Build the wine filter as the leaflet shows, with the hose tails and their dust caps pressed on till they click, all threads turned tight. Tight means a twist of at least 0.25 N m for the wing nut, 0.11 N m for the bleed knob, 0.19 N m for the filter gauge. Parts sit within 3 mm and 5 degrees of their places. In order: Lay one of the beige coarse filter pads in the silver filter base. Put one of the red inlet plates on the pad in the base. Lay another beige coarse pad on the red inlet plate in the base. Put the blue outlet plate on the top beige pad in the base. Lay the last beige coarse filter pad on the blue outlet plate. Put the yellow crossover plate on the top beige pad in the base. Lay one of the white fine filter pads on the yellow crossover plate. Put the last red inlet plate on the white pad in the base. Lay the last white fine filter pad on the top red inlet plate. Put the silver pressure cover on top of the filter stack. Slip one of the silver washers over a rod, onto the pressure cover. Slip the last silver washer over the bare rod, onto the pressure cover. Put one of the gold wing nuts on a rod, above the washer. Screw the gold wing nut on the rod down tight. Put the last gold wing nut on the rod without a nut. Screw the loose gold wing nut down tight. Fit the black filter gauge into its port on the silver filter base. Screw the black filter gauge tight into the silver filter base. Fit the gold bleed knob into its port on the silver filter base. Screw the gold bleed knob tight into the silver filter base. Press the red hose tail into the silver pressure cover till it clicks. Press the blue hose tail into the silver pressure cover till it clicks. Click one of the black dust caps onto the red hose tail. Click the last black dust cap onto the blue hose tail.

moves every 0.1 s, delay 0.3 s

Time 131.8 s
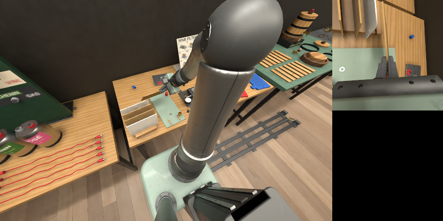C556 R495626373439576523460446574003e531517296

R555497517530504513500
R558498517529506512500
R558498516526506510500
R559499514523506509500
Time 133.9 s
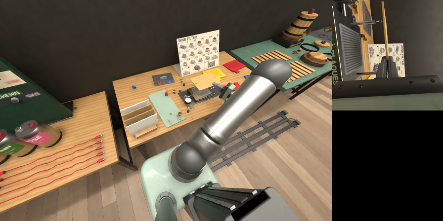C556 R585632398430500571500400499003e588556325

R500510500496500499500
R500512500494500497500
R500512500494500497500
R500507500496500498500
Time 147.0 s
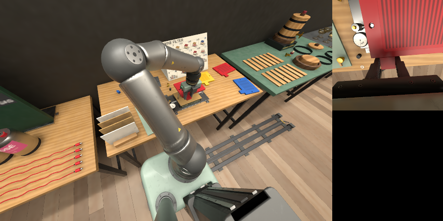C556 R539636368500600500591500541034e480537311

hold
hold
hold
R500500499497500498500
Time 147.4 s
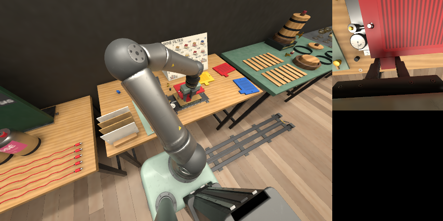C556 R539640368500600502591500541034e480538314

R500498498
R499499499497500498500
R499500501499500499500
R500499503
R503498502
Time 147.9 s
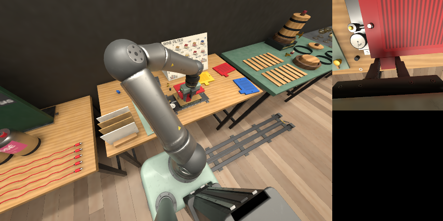C556 R539640368501600499591500541033e479539314

R503499500
R502500499
R501501499
R500502500
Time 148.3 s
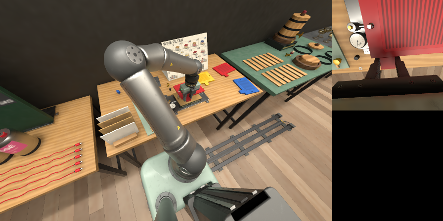C556 R539640368501600498591500542033e479540315

R500502501
hold
hold
R500499500
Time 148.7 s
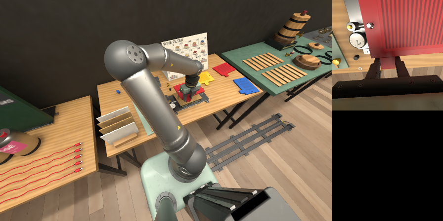C556 R539640368501600498591500542033e479540315

R500501500
R500511500
R501522500
R501526500
R500525500
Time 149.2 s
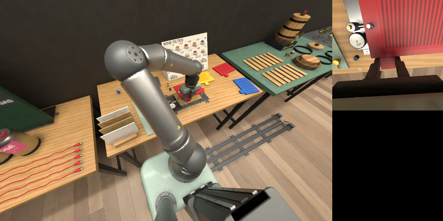C556 R539641368501600498591500542033e479540315

R500519501
R500513500
R500508500
R500506500
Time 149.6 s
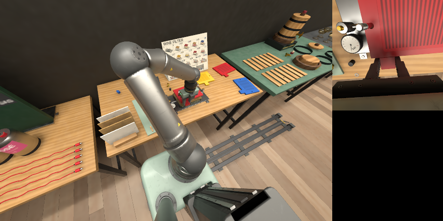C556 R539652368501600498591500542034e479543321

hold
R501500500500500500510
R500500501500500500509
hold
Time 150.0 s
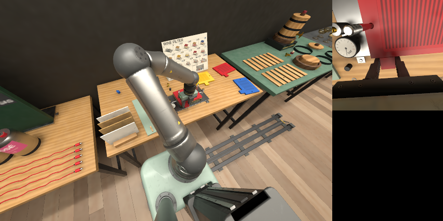C556 R539656368501600498591499541033e480545324

hold
hold
hold
R500482499e496495490
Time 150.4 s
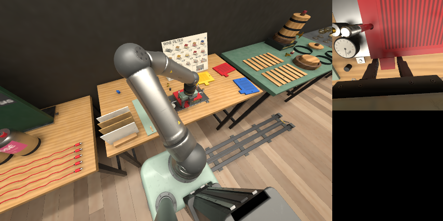C556 R539657368501600498591500541043e480546324

R500464499
R500455500
R500452501
R499451500
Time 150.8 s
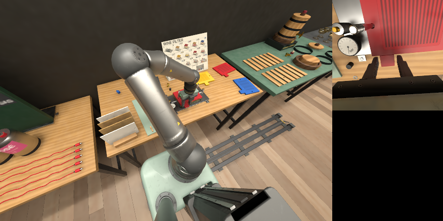C556 R539651368501600498591500541043e479545322

R499453499
R500461500
R500470500
R500479500
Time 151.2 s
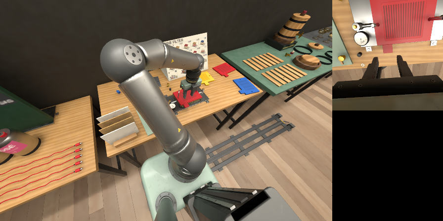C556 R539630368501600498591499541043e479537311

R500486500
R500493501
R500498500
hold
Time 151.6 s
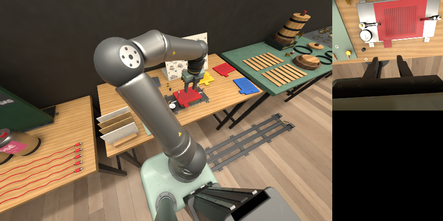C556 R539618368501600498591500541043e480534304

hold
R500500500
R501500499
R504502498499498499500
R507504496498497498500
R510505493496496497500e504499503
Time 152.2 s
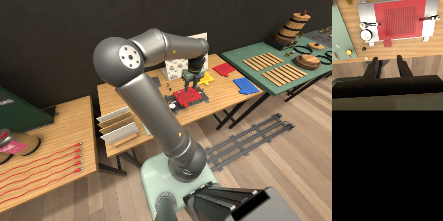C556 R539617368501600498591500541043e480533304

R514506490495493496500e508496502
R518508489494491496500e511495503
R521509487493490495500e513494503
R524509486493487494500e514493503
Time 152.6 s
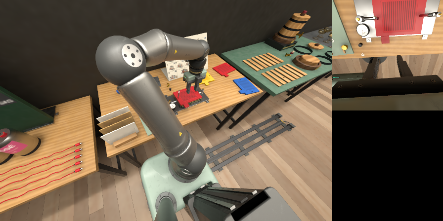C556 R543618365505600494588498547043e481533305

R526508485492484494500e516493502
R528508485490482494500e519492502
R529508486490480494500e520492502
R530507487490477494500e521491500
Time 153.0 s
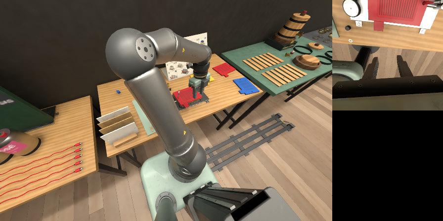C556 R551622360513598486580497560043e487531306

R530506489490474495500e523491498
R530505494490471495500e524491497
R529504498490469495500e524491495
R527503502490466495500e525490493
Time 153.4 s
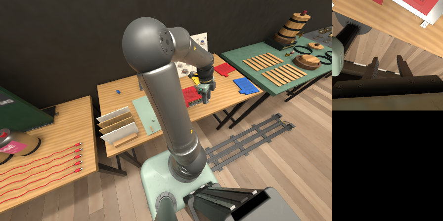C556 R566626353530593478553503585043e496527307

R524501507491463495500e526490491
R521500513491461496500e525491488
R516499519492459496500e525492486
R510497524493457495500e525491483
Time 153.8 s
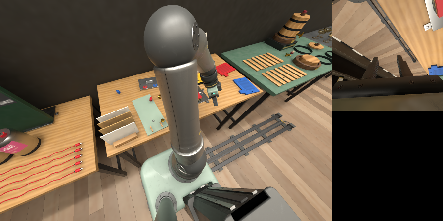C556 R578628353547587484506515599043e507523305

R503494527494456494500e523492480
R496492529495454493500e521493478
R488489530495453492500e520493476
R481486530496453491500e518494474
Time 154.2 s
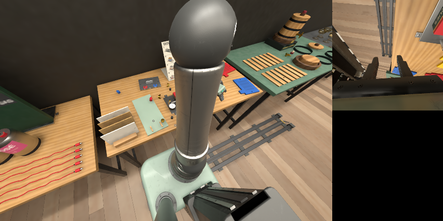C556 R584627362556582508447528580043e518519299

R475483528497452489500e516495472
R468481523498452487500
R462480518498453486500
R456479514499454485500
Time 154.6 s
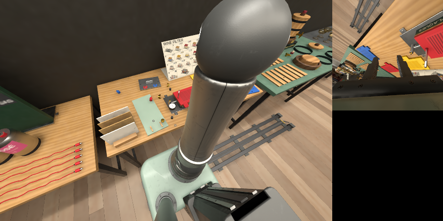C556 R578621376548577542412542524043e527516289

R445479511500454485500e503499472
R424481511501453489500e496500479
R401485510500455498500
R386490503497459507500
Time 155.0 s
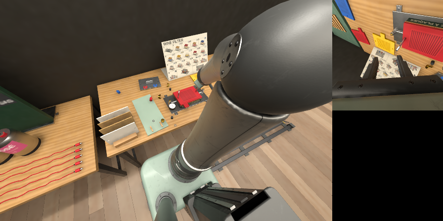C556 R562613382528571565425559469043e533514276

R384495489492464511500
R391497475488468511500
R401499463486470509500
R415501454484472506500
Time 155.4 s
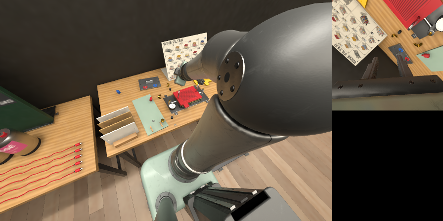C556 R514607384478571567468560426043e530514270

R429502448483475504500e491500506
R443502447484478501500e491500504
R456501448485480499500e494500505
R466501451485482497500e495500505
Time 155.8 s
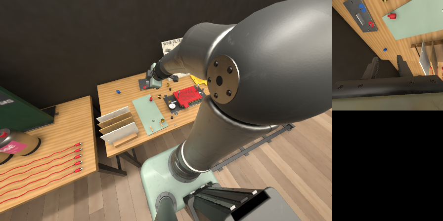C556 R474607366447578533502539408043e528514272

R474500455487485496500
R481500461489488496500
R486499466491490496500
R490499473492491496500
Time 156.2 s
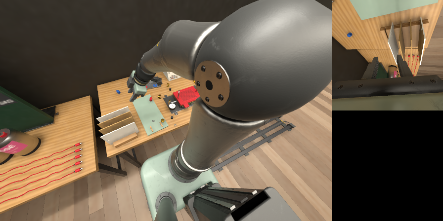C556 R456608343446584499531518406043e525514274

R494499479494493496500
R497499485496495497500
R499500491
hold
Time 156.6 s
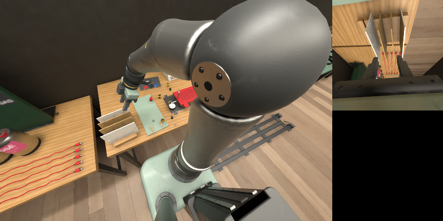C556 R451607329453586480545504411043e524514275

R499500500499500500500
hold
R500500500
R500501500500500500484
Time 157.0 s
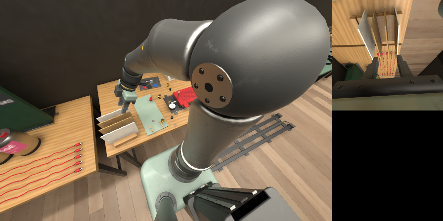C556 R450607326456587476548500412043e523514275

R500513500
R500529500
R500534500
R501531500
